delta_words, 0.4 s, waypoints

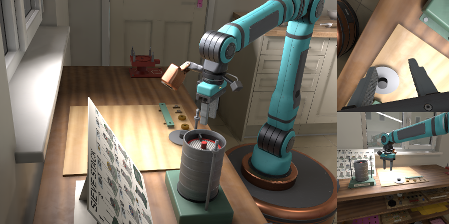R 161 492 984, 1 100 0, -53 0 -85, 50. Camera 647, 3 44 90, 100 -7 0

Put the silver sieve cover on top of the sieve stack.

R left 59 down 92 away 108 cw 1
